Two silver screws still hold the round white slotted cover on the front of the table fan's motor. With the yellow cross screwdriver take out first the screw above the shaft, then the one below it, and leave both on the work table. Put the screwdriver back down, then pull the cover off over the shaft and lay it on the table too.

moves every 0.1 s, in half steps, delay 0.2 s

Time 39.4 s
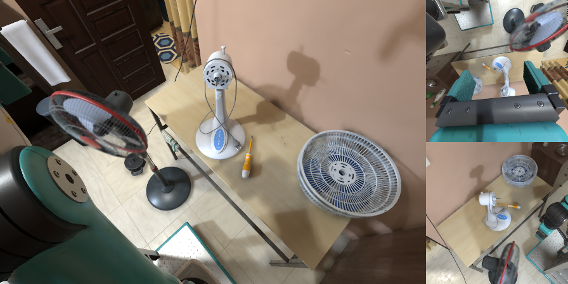C559 R416553313500600500433500574094e455545260

hold
R500504500e500504500
R500516500e500516500
R500532500e500532500
R500544500e503538497
R500550500e505536491
R501548498e504536493
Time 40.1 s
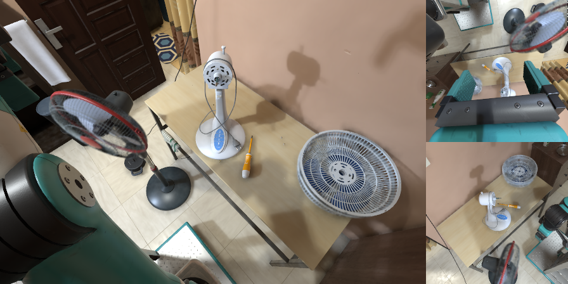C559 R416560314500600500433500574094e455550260

R500542500e501540498
R500538500e499540502
R500538500e500540500
R500538500e500540500
R500538500e499540502
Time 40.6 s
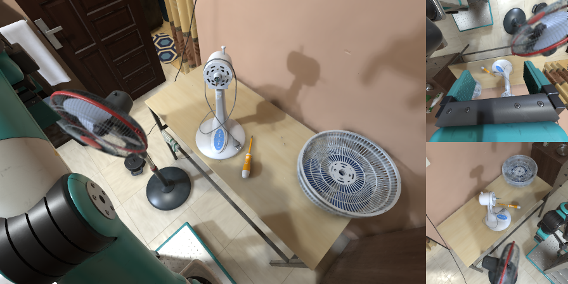C559 R416572313500600500433500574094e456561259

R500530500e496544507
R500516500e492536510
hold
hold
hold
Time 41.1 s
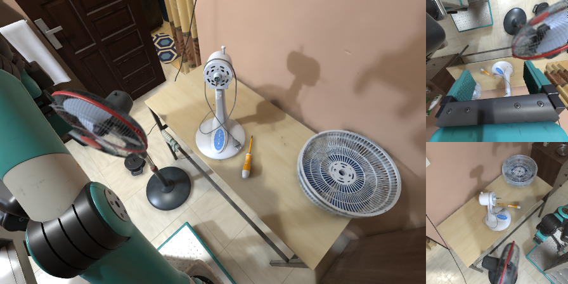C559 R416578313500600500433500574094e455570260

hold
R513510498498498499500
R529522495495496496497
R552538490491494495500
R567554489489490494497
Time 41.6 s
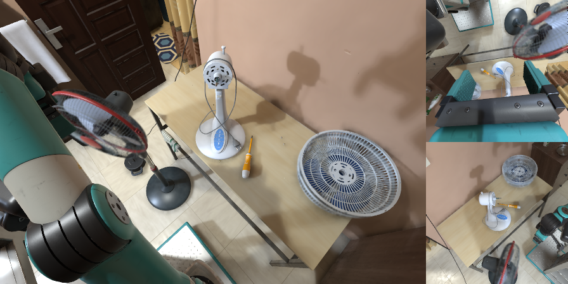C559 R419581313501600499432502573091e458568258

R575560490491490497500
R577564493492490497497
R578564493494492498500
R578566495496492501497
R577568497497494503500
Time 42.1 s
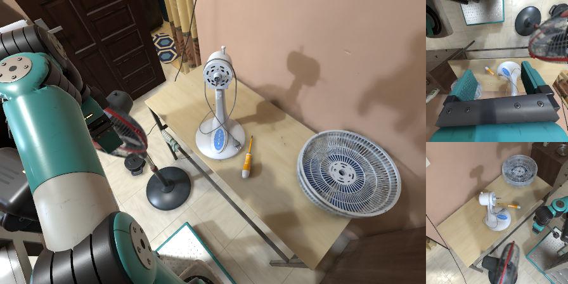C559 R439598311505599491426510566085e470562247

R575568498497494501500
R572570499499494502500
R571572501499494504495
R570570505499494504500
R571572508499496502500
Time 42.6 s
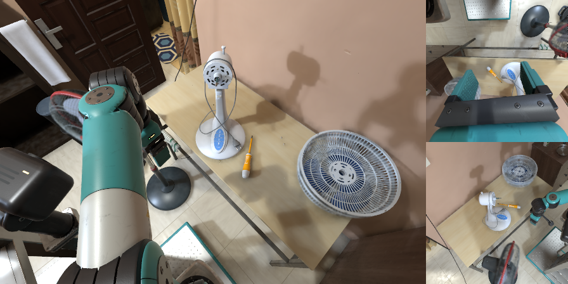C559 R460617311502599488421509561077e477560241

R571574508501494503500
R570576511501494503495
R566576512501494503500
R565576514501492503497
R564574516501492503500
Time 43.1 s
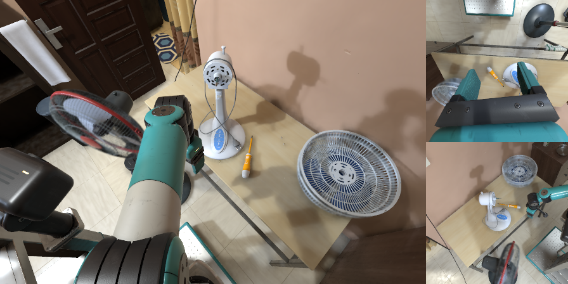C559 R481640314499599488417506556069e480561246

R564576518502492501500
R563578520504490501500
R562580521506490502495
R560578523506488502500
R559580525506486500497
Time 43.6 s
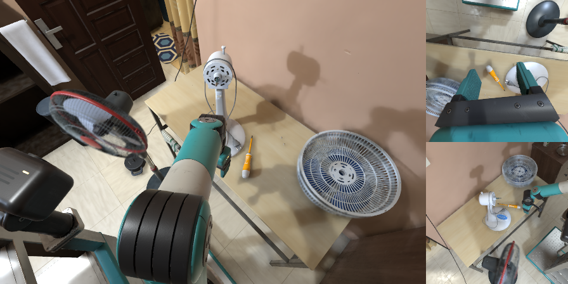C559 R497660319497600491413502549064e487566260

R559580527507486498500
R557580530509486499500
R557580532509486499500
R557582532510484497495
R554582533510482495500
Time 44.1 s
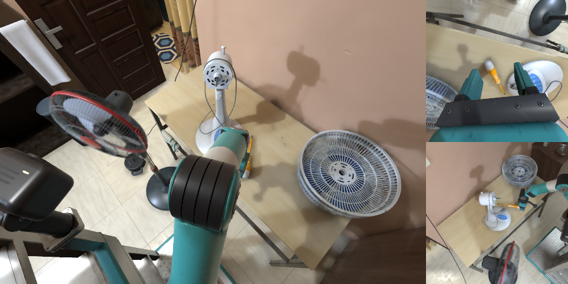C559 R514684327498600497407499536056e497576276

R548576533512482496500
R535556527510488495500
R521536518506492496500
R511516510
hold
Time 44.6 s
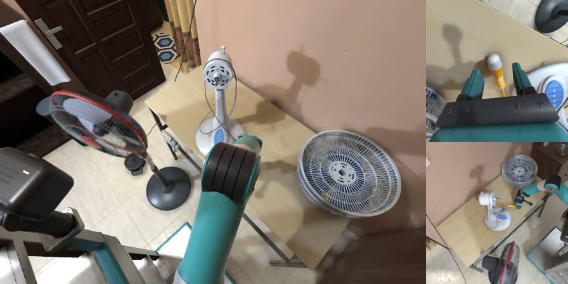C559 R524699333501600504403500525056e505588286

R499500502
hold
hold
hold
R501508503500500500496
R501520503500500500489
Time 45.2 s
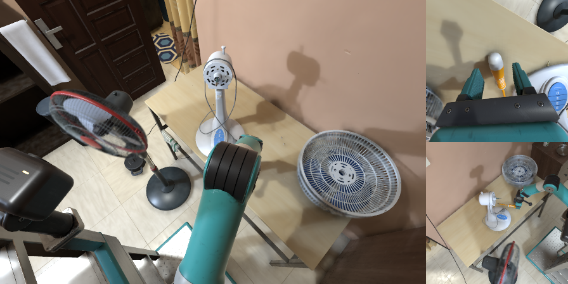C559 R524700334501600505403500524056e506589287

R501534504
R502540505500500500495
R502536505
R501526503
R499518502
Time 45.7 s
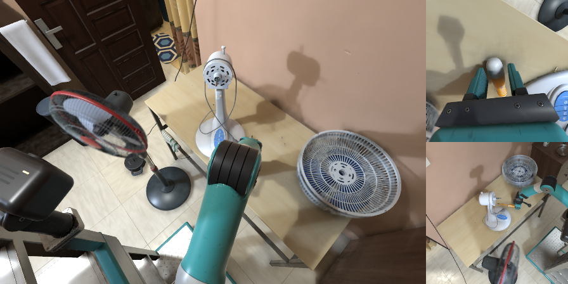C559 R525708335501600504403500524040e507595291

R499510502
R500506500
R501502498500500500497
hold
R500500500500500500463
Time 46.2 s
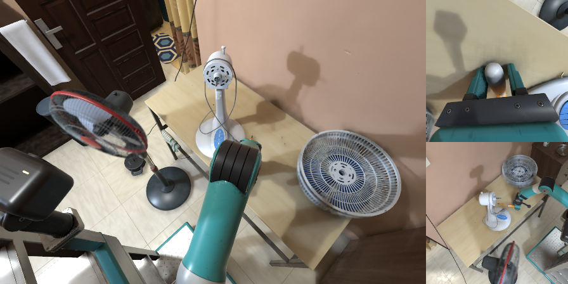C559 R525711335501600505403500524037e508597292

hold
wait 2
R500500500
R500496500
R500490500
R500488500
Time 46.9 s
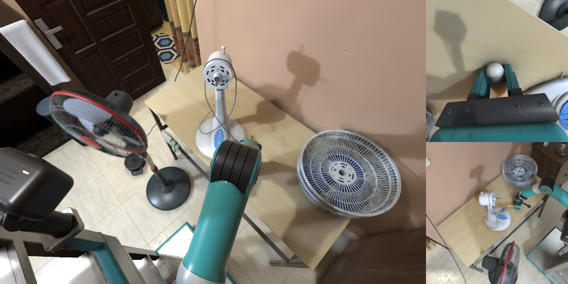C559 R525711335501600505403500524030e508597292

R500488500
hold
hold
hold
R496498486
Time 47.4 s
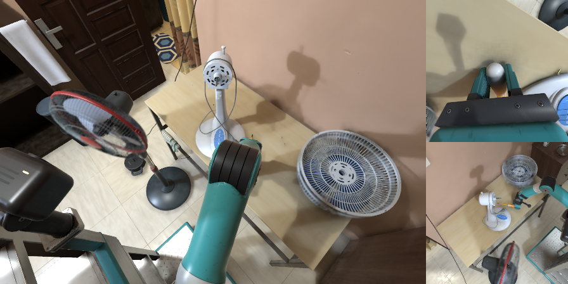C559 R525709335501600505403500524030e507595291

R492498468
R490500456
R488504456
R491510471
R497514490500500500516
R501510498
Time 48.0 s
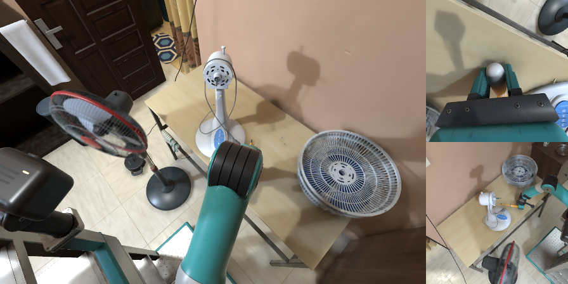C559 R523710326501600505403500524030e507592288

hold
hold
hold
hold
R500484500
R497464501503498499500
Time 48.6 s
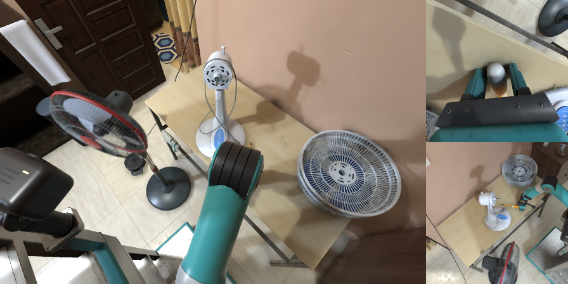C559 R523711325501600505403500524046e508593289

R494442513510498495500
R488428528518498491503
R479434543532498486500
R472446558544498481505
R466450567551496482500
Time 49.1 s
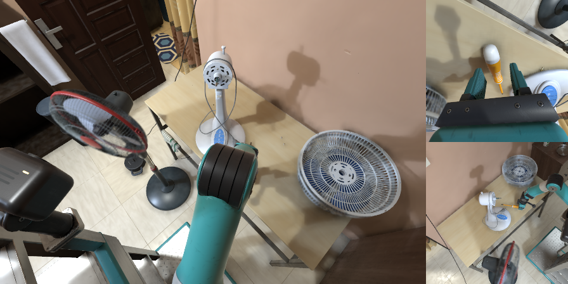C559 R520696331508598520403503523049e501582281

R468450567552494484503
R466448569554494485500
R465448566553494487500
R462446567555494489500
R465444566554494491505
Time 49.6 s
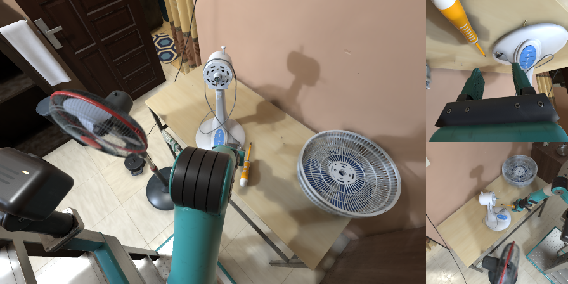C559 R510682349519575564402506521055e492578279

R465446564553492493500
R463446564555492494503
R464446562554492495500
R468448563552490497500
R482466566537492498500
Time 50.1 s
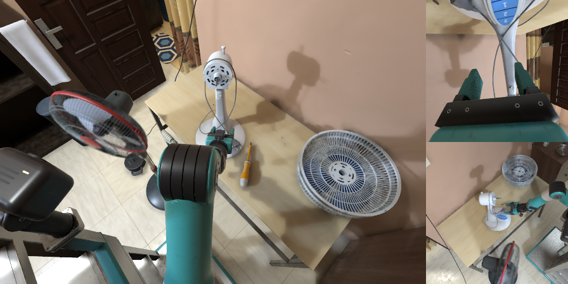C559 R500667367516532593401502516063e486582284

R493482570522496499500
R501492559510498501500
R505498542
R505500521500500500500
R502500507
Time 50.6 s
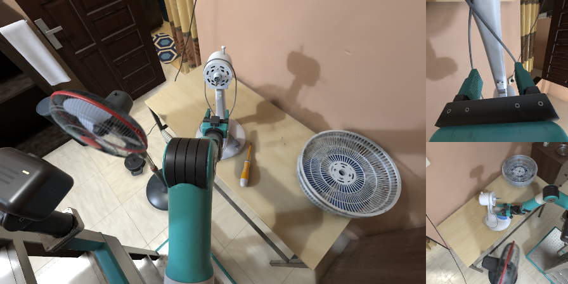C559 R498662383513514598401500513063e486589291

hold
hold
R502500513500500500497
R504500531500500500493
R507502542
R508500549
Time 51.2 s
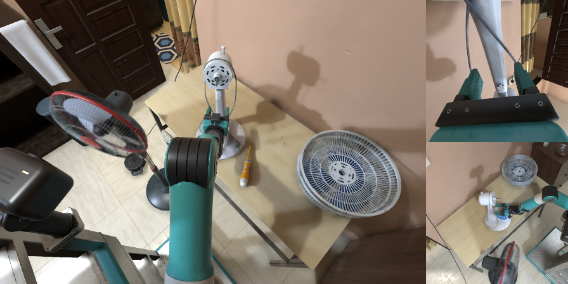C559 R498661386513514598401500513056e487591293

R508500545
R505500534
R502500520
R501498504500500500497
hold
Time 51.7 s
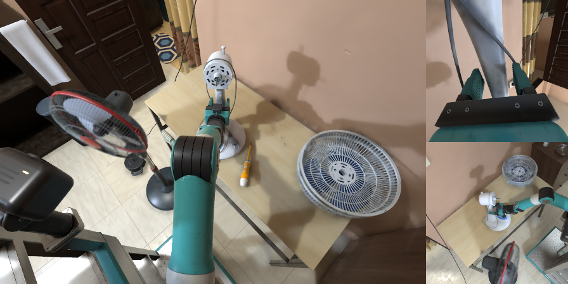C559 R500662397513514598401500513056e487596297

R500500500500500500460
R500500500500500500460
R496500501500500500460
hold
hold
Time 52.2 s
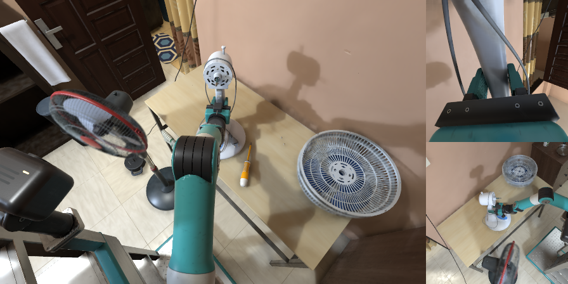C559 R500662397513514598401500513040e488596297

R497494501
R497488501
R497482501
R497478501
hold
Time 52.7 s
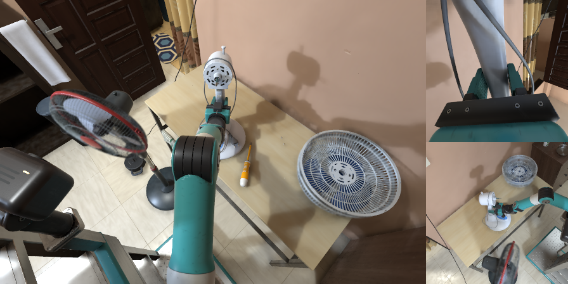C559 R500662397513515598401500513040e488595296

R500478500
hold
hold
R499488502
hold
